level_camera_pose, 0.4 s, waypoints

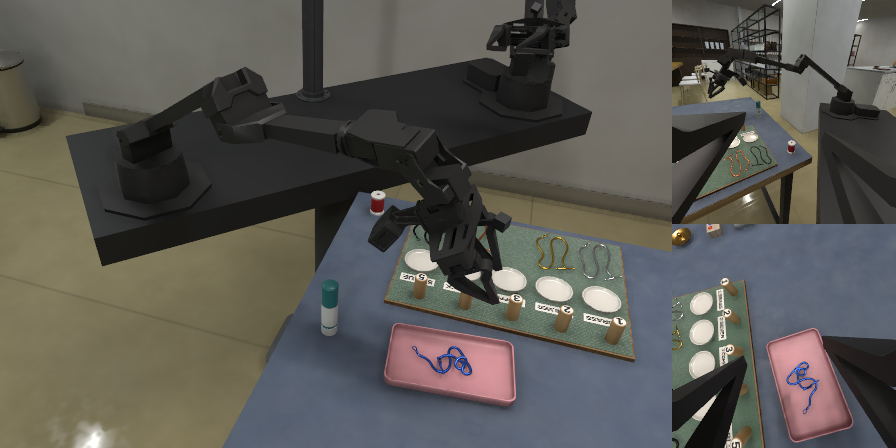R 210 491 544, 53 83 -17, -28 -1 -96, 66. L 336 379 1090, -74 9 -66, -63 22 74, 66. Camera 1456, 1 60 80, 100 -2 0
R552623386553583483472499404066 L584595523426509434437522574066

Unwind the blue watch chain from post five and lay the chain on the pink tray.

done
